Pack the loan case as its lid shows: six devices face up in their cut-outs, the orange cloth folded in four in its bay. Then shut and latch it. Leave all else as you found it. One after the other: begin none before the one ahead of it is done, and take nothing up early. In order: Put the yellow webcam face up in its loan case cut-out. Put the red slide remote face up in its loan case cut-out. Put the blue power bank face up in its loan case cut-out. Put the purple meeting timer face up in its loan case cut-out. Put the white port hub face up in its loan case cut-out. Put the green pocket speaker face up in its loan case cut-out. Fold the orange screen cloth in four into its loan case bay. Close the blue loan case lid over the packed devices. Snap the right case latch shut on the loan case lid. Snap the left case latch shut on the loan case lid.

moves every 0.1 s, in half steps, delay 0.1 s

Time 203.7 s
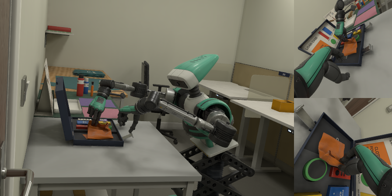C511 R447614662474597500498500400000t515537625i524547625m507549626r490540558l478541553e499582756 L491600609480596519570527434044t515483624i524424625m506424625r490460566l478461559e593588582

R516466466480492499500r499501499
R520466458480492499500r499501499
R516472466485494499500r500502499
R509484482
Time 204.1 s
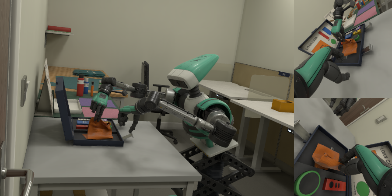C511 R450607654475596486504487401000t515537625i524547625m507548626r490542556l478542551e499583755 L491600609480596519570527434044t515483624i524424625m506424625r490460566l478461559e593588582

hold
R500500500499500502500
hold
hold
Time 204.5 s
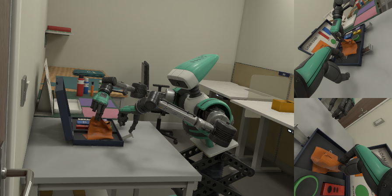C511 R451606652474595484505485401000t515537625i524547625m507548626r490543556l478542551e499583754 L491600609480596519570527434044t515483624i524424625m506424625r490460566l478461559e593588582

Rr499500500
hold
R501494494498500499500
R505480467491500500500e502490477
R510466436485500499500e507488457
R514466420482500500500e511492445
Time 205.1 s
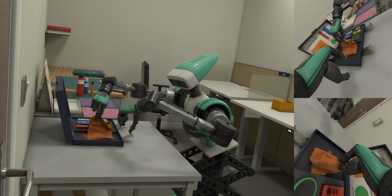C511 R451604650475595482505482402000t515537625i524547625m507548626r490543556l478542551e499583752 L490600609480596519570527434044t515483624i524424625m506424625r490460566l478461559e593588582

R515472416479500501500e512502446
R517484417477500502500e512510451
R521498419475500501500e513518455
R523510424478500500500
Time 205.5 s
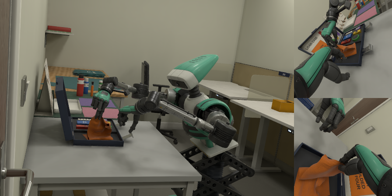C511 R454599632474591469505469405000t515537625i524547625m507548626r490543556l478542551e502582741 L491600609480596519570527434044t515483624i524424625m506424625r490460566l478461559e593588582

R525514430479498501500e513518464
R524520436482496500500e512512466
R519518445484498501500e512506470
R511512468e509504482
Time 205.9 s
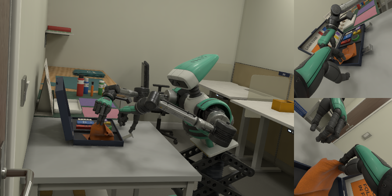C511 R459601616475586455507455411000t515536625i524547625m507548626r490543556l478542551e505586733 L491600609480596519570527434044t515483624i524424625m506424625r490460566l478461559e593588582

Re503500495
hold
hold
hold
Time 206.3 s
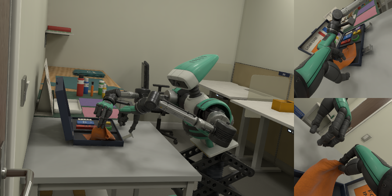C511 R460603612474584452507452413000t515536625i524547625m507548626r490543556l478542551e506586730 L491600609480596519570527434044t515483624i524424625m506424625r490460566l478461559e593588582

hold
hold
hold
L493500486509492491500t500499500
L485500471518482482500i500501500m500501500
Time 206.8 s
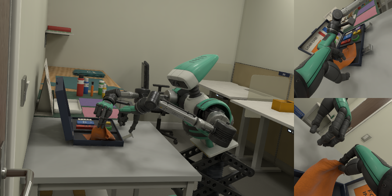C511 R460603612474584452507452413000t515536625i524547625m507548626r490543556l478542551e506586730 L490600608481596519570527434044t515483624i524424625m506424625r490460566l478461559e593588582

L480502464520476476500
L480502464520476476500
L481502465520476476500
L481502466520478476500
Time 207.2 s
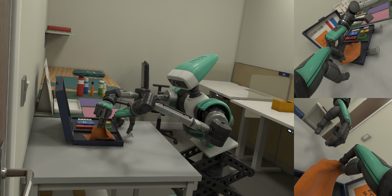C511 R460603612474584452507452413000t515536625i524547625m507548626r490543556l478542551e506586730 L487601601492595532584523450042t515482624i524425625m506425625r490460566l478461559e588588583

L478502472518478475500
L476504475518478475500
L474508481522478477500
L469510485526480482500e466498511
